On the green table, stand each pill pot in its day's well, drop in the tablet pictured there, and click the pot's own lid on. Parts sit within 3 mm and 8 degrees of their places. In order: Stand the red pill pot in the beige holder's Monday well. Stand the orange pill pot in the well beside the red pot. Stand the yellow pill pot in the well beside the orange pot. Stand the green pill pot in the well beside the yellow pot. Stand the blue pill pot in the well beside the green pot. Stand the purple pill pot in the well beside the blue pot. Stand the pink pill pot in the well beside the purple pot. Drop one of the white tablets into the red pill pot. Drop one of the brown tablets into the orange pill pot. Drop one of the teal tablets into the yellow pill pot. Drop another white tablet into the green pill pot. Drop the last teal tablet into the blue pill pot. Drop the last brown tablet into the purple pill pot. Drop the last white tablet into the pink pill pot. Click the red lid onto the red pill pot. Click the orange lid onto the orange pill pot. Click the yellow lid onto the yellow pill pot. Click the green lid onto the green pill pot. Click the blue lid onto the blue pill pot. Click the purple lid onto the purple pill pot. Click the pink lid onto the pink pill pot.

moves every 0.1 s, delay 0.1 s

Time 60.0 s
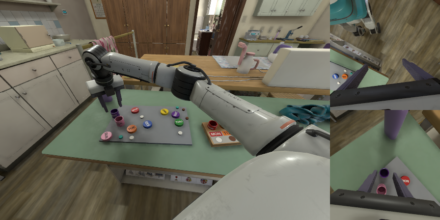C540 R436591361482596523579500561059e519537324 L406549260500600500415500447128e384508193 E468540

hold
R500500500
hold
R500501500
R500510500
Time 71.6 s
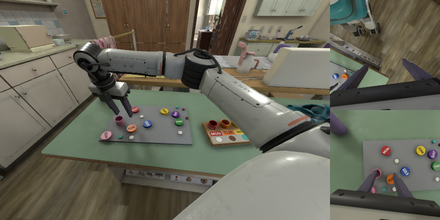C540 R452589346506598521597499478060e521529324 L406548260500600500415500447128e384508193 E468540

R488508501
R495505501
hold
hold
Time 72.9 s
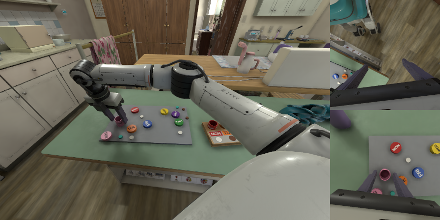C540 R447599347505597522598500479060e519535323 L406548260500600500415500447128e384508193 E468540

R500500500500500500476
hold
hold
hold
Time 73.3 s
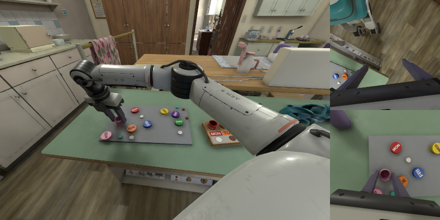C540 R447599347505597522598500479039e519535323 L406548260500600500415500447128e384508193 E468540

hold
hold
R504487500
R510475500
R524471500499501500500
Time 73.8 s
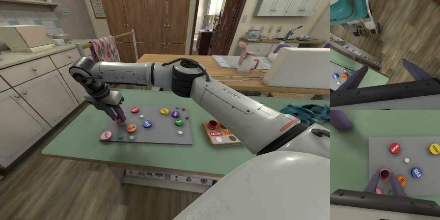C540 R449594347505597522598500479039e521532324 L406548260500600500415500447128e384508193 E468540

R538474500499503500500
R548481501500503500500
R553490500500504499500
R555496500499505499500
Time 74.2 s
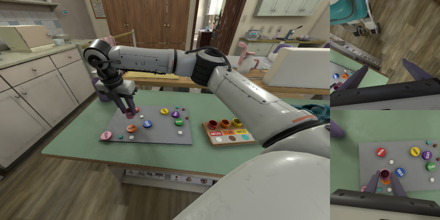C540 R468585347505597523597501475039e540528331 L406548260500600500415500447128e384508193 E468540

R555498500499505499500
R555500500499505499500
R555501500499505499500
R555501500499506499500
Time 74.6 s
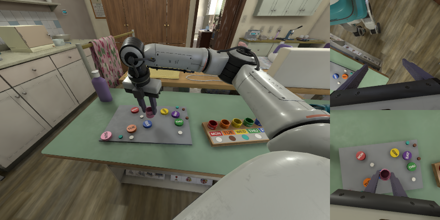C540 R492585347506597522595501468039e562529333 L406548260500600500415500447128e384508193 E468540

R555500500500506499500
R555500500500506499500
R555500500499507499500
R555501500499507500500
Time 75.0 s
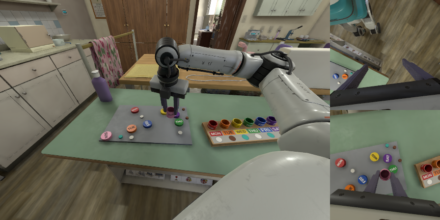C540 R516585347509597521591501459039e584531329 L406548260500600500415500447128e384508193 E468540

R555501500500507500500
R555500500500507499500
R554499500500507499500
R554500501500507499500
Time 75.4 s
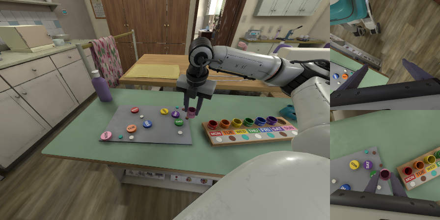C540 R541585347511597520586501450039e605534318 L406548260500600500415500447128e384508193 E468540

R554500501500507499500
R554500500499507499500
R554500500499507499500
R554500500500507499500
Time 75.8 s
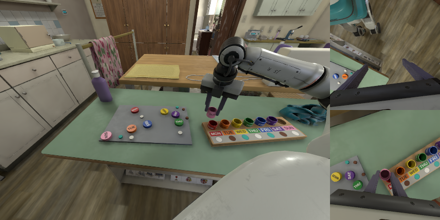C540 R565585348513598518581500441039e621538302 L406548260500600500415500447128e384508193 E468540

R554500500500507500500
R554500500500507500500e520509463 Le500500501
R555500501500506499500e516510466
R554500501500506499500e513509468
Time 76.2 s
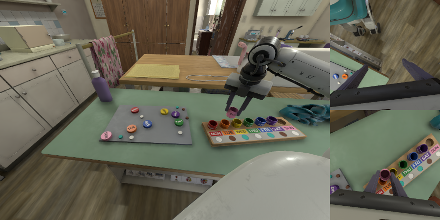C540 R585585348514598517575501434039e628540290 L406548260500600500415500447128e384508193 E468540

R554500500500506499500e510504471
R554500500500506499500e510495470
R554500501501506499500e508490472
R554499501501505499500
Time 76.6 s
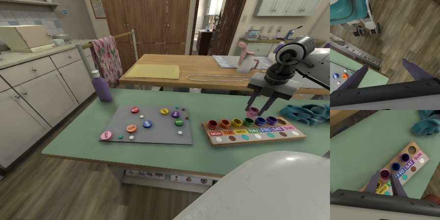C540 R612585348516598515568500427039e634540273 L406548260500600500415500447128e384508193 E468540

R554499501501505499500
R554500500500504500500
R553500500500504500500e501500490
R550502500e501501493
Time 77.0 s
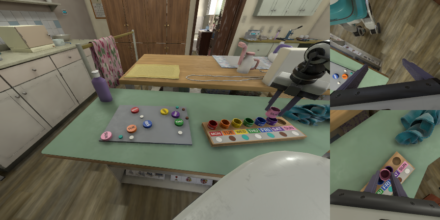C540 R636585348516598514563500422039e635539267 L406548260500600500415500447128e384508193 E468540

R544505501501502499500e500502497
R530512501500502499500
R516519501
R507518500
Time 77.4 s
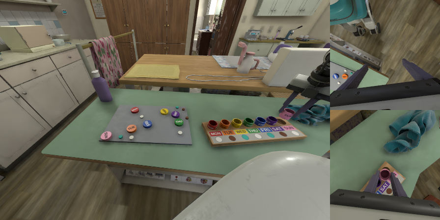C540 R650590348517598513561500421039e635540266 L406548260500600500415500447128e384508193 E468540

R501513500
R499507500
hold
hold
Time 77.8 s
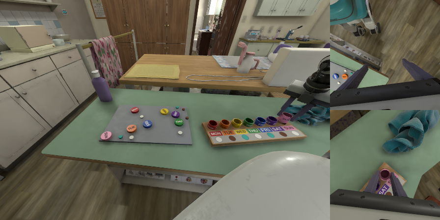C540 R651594348518597514561500421039e635540265 L406548260500600500415500447128e384508193 E468540

hold
R500501500
R500502500
R500503500
R500505500
R500506500
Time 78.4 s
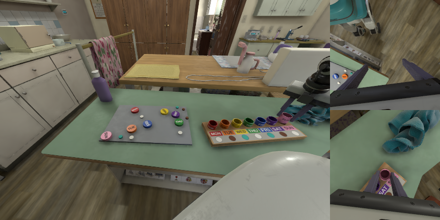C540 R651595348518597514561500421039e635540265 L406548260500600500415500447128e384508193 E468540

R500506500
R500505500
R500505500
R500506500
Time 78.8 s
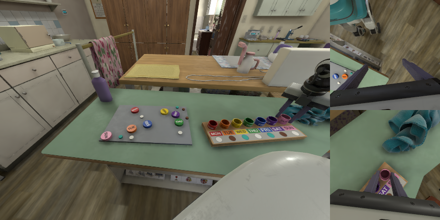C540 R651597348518597514561500421039e635540264 L406548260500600500415500447128e384508193 E468540

R500505500500500500513
R500503500
hold
hold
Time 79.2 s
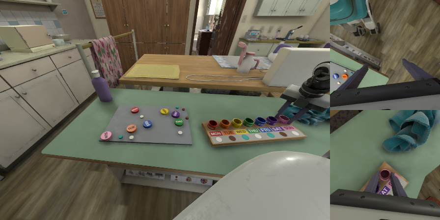C540 R651599348518597514561500421039e635540264 L406548260500600500415500447128e384508193 E468540

hold
hold
hold
hold
R500488500e500501500
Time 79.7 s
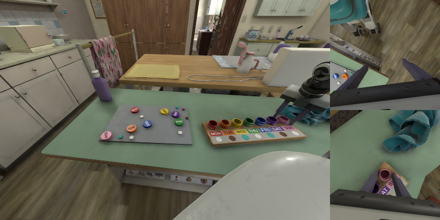C540 R651599348518597514561500421052e635540264 L406548260500600500415500447128e384508193 E468540

R497477499e500500502
R487477499e500499500
R475484497500499500475e500500499
R462492496500497500500e500501498
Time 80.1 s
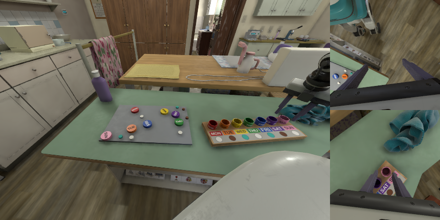C540 R645590347518597514562500421052e635540264 L406548260500600500415500447128e384508193 E468540

R452497494500496500500e500501499
R448500493500495500500e500500500
R447501493499494501500e500500504
R447501493499493501500e499499509
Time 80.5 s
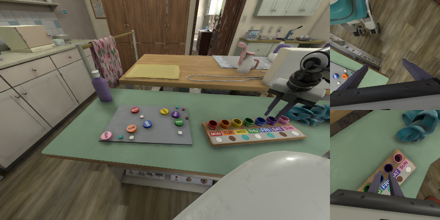C540 R623589345517597516567500426027e635540265 L406548260500600500415500447128e384508193 E468540

R446500494499492501500e498501514
R446500494499492502500e498500516
R447501493499492502500e497498519
R447501493499491501500e495499524
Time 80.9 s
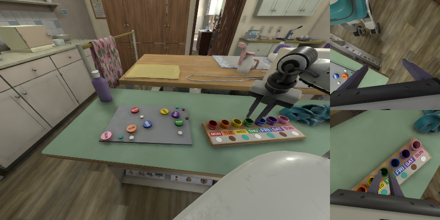C540 R600590342514598517576500435027e634540272 L406548260500600500415500447128e384508193 E468540

R447500494499491501500e493499530
R447500494499491501500
R447500493499492501500
R447500493500492501500
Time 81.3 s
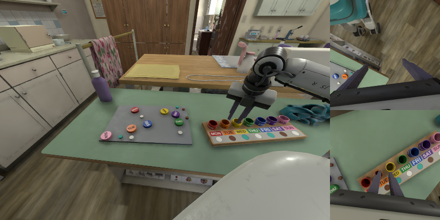C540 R576589339512598518584500445027e630539286 L406548260500600500415500447128e384508193 E468540

R447500493500491501500
R447500494499492501500
R447500494499493501500
R447501494499493501500e463496542
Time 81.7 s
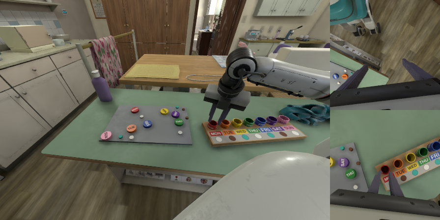C540 R553589336509598518590500456027e618538305 L406548260500600500415500447128e384508193 E468540

R447502493500493500500e460494541
R448504493500494500500
R451507494500495501500
R460512495
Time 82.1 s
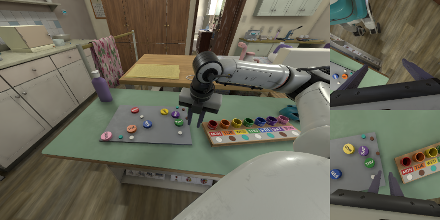C540 R530592333508598519593499464027e599537322 L406548260500600500415500447128e384508193 E468540

R470515497500498501500
R482515498
R492512499
R498507499
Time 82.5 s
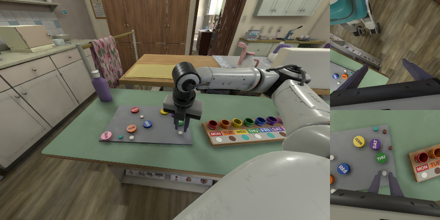C540 R521598332507598519594500466027e591539327 L406548260500600500415500447128e384508193 E468540

hold
hold
hold
hold
R500507501
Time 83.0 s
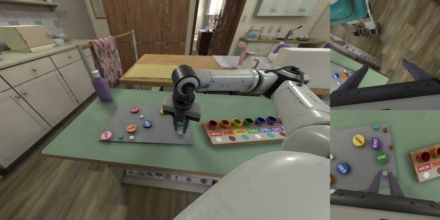C540 R521598331507598519594500466027e591539327 L406548260500600500415500447128e384508193 E468540

R500514501
R501514500
R500510500
R500506500
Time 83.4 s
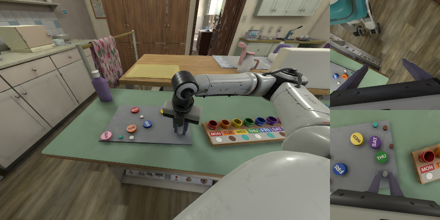C540 R521603332507598519594500466027e591541326 L406548260500600500415500447128e384508193 E468540

hold
hold
R500500499499500500497
R500500500500500500496
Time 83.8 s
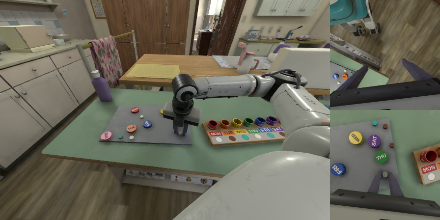C540 R521604332507598519594500466027e592541326 L406548260500600500415500447128e384508193 E468540

R500500500500500500500
R500500500500500500497
hold
R500500500500500500497
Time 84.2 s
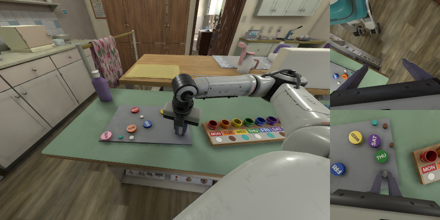C540 R521604332507598519594500466020e592541326 L406548260500600500415500447128e384508193 E468540

hold
hold
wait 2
R502487501500500500496
R507475502500501500509
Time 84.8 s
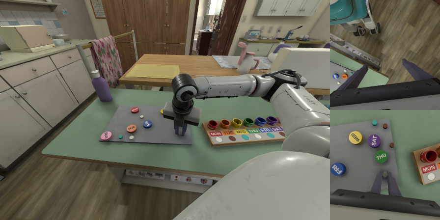C540 R522602332507598519594500466019e592541326 L406548260500600500415500447128e384508193 E468540

R518471503500506500500
R529473505500510500500
R534480507500514500500
R535489507500516499500
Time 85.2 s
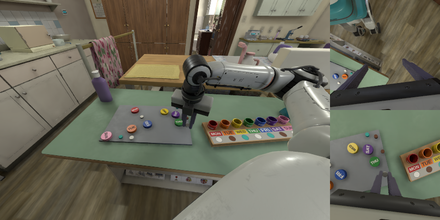C540 R533591334508598518588501453019e601537321 L406548260500600500415500447128e384508193 E468540

R533496507500517499500
R531499506500517500500
R533501506500516500500
R533503507500515499500
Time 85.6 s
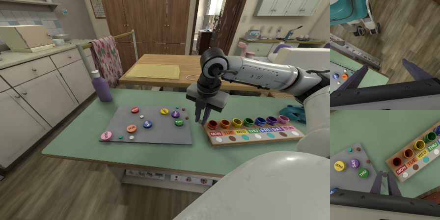C540 R547590337513598515574501432019e611538313 L406548260500600500415500447128e384508193 E468540

R532505507500514499500
R529506506500511499500
R520508504500506500500
R512509502500503500500
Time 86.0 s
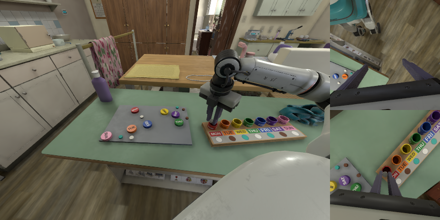C540 R559593339515598512562500421019e618538305 L406548260500600500415500447128e384508193 E468540

R505506501
hold
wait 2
R500500500500500500532
hold
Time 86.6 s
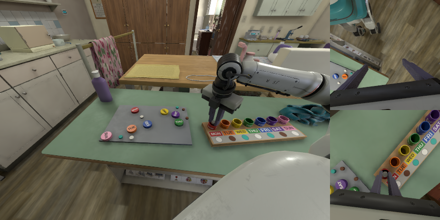C540 R560594340516598512561500421019e619538304 L406548260500600500415500447128e384508193 E468540

hold
hold
hold
hold
hold
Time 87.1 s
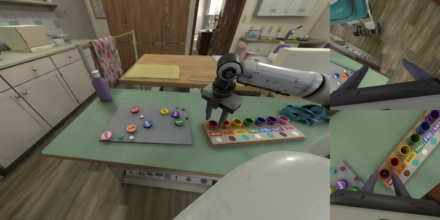C540 R561594340516598512561500421051e619538304 L406548260500600500415500447128e384508193 E468540

hold
hold
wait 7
R497492502500499500500
R492486505500498500497
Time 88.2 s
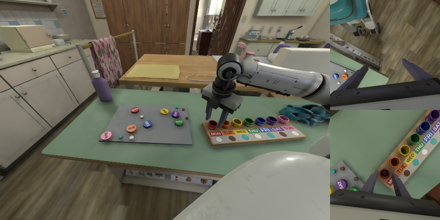C540 R560593340516598512561500421051e619538305 L406548260500600500415500447128e384508193 E468540

R482489511500493500500
R474496517500488500500
R470499519500485500500e478497521
R470500519501483500500e480496518
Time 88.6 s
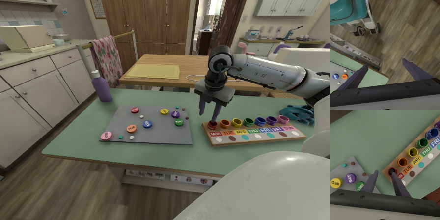C540 R550590346514598514573499432048e611538313 L406549260500600500415500447128e384508193 E468540

R471502519501483500497
R471505519500483501500
R473510517500486501497
R477516514501490500500
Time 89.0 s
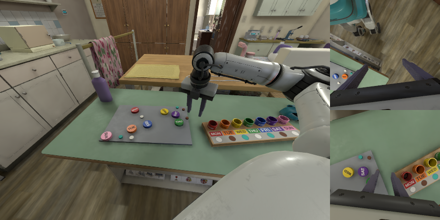C540 R537592354510598517587500451042e602538321 L406548260500600500415500447128e384508193 E468540

R485517509501495500497
R493514504
R498508502500500501497
R500503500
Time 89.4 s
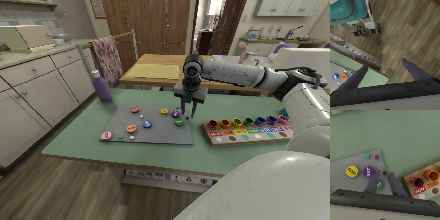C540 R533598357509598518590500455036e598539323 L406548260500600500415500447128e384508193 E468540

R500501500500500500497
R500500500
R500501500500500500497
R500506500
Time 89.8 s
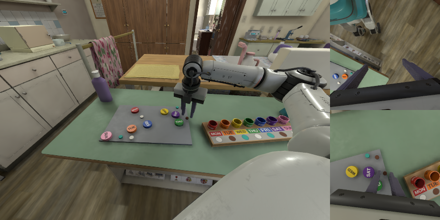C540 R533598357509598518590500455030e599539323 L406548260500600500415500447128e384508193 E468540

R500512500500500500497
R500514500
R500511500500500500497
R500506499
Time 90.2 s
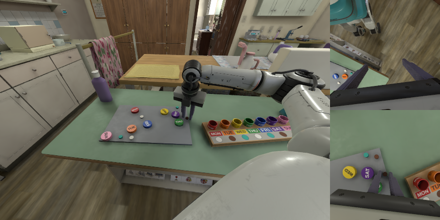C540 R533604357509598517590500455024e599541323 L406548260500600500415500447128e384508193 E468540

hold
hold
R500500501501500500497
R500500501500500500496
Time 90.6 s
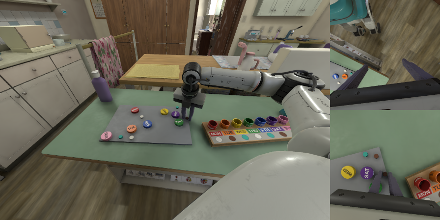C540 R533604357509598518590500455021e599541322 L406548260500600500415500447128e384508193 E468540

hold
R500499500500500500497
hold
R500500500500500500497
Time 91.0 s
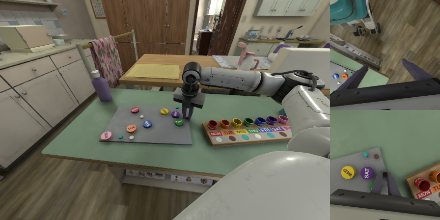C540 R533604357509598518590500455016e599541323 L406548260500600500415500447128e384508193 E468540

hold
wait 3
R504487498500500500496
R509473496500501500509
R523469492500506500500
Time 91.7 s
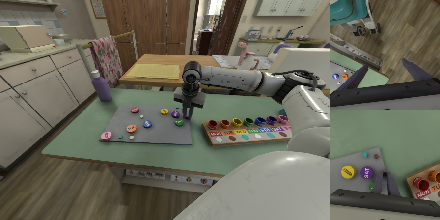C540 R534600356509598518590500455015e600540321 L406548260500600500415500447128e384508193 E468540

R536473487500510500500
R544483483500514500500
R547492482499517500500
R548498482499518500500
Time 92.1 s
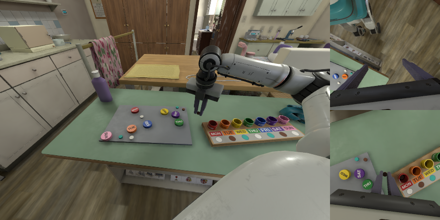C540 R550590350511598517581501441016e614538311 L406548260500600500415500447128e384508193 E468540

R547501482499518499500
R543504484500515499500
R536507487500510499500
R525509491500506500500
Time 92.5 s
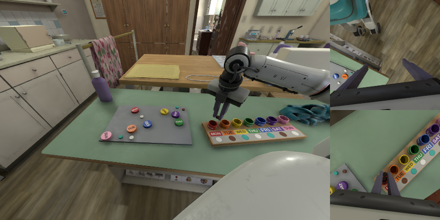C540 R570591343515598513564501423016e625538296 L406548260500600500415500447128e384508193 E468540

R514510495
R506506498
hold
R500500500
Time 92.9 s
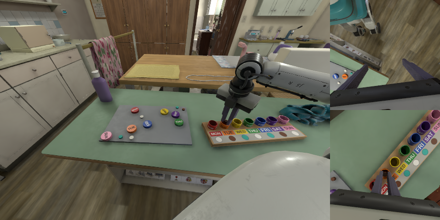C540 R576594341515598513561501421016e627538291 L406548260500600500415500447128e384508193 E468540

hold
R500500500500500500535
hold
hold
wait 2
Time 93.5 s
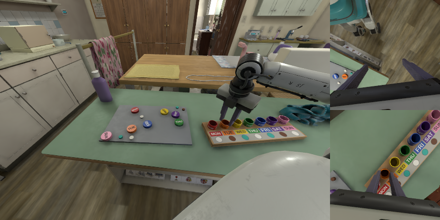C540 R576594341515598513561501421051e627538291 L406548260500600500415500447128e384508193 E468540

hold
hold
hold
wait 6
R497492502
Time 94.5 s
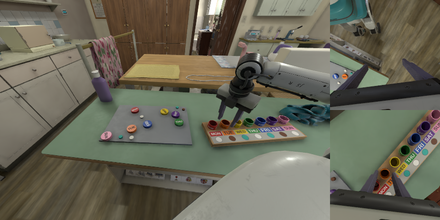C540 R576594341515598513561501421051e627538291 L406548260500600500415500447128e384508193 E468540

R492486505
R481489513499497500500
R470495521499494500497
R463499527500492499500
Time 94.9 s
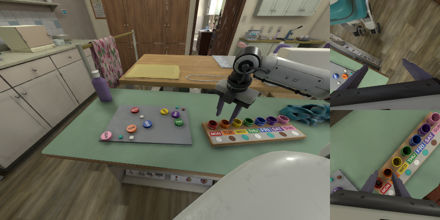C540 R571590344515598513563500422051e624538297 L406548260500600500415500447128e384508193 E468540

R458500531501490500500e468498538 Le500500499
R456500532501488500500
R456500532501487500500
R456501531501486501497
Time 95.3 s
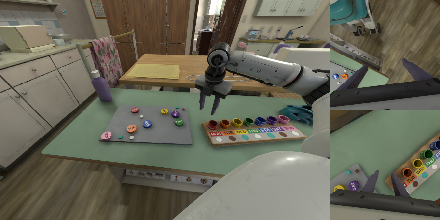C540 R551590358514598514575499434048e606537318 L406548260500600500415500447128e384508193 E468540

R457501532501487501500
R458504531501488500497
R459507530501490500500
R465511525501492501497e468499514
